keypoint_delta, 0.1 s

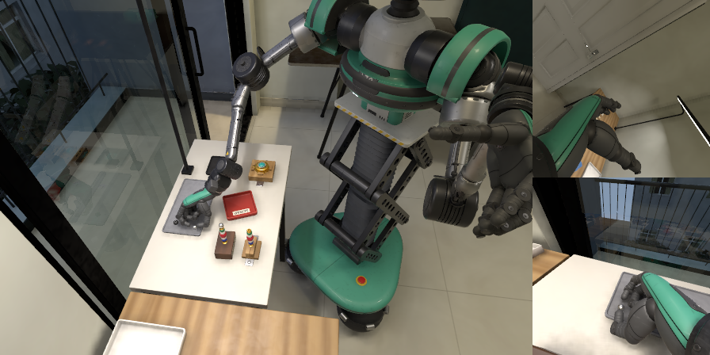R -263 902 653, -8 85 -52, -99 0 16, 11, tips 18 28 107, 18 65 108, 7 43 74, -10 40 66, -21 39 59. L 215 300 282, -93 -6 -36, -33 -31 89, 96, tips 15 12 123, 21 -106 124, 4 -106 125, -13 -107 122, -28 -104 102. Camera 912, -3 72 69, 100 4 0

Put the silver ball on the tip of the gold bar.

R501503500499500500499500501t500500500i500500500m500500500r500500500l500500500 L500500501
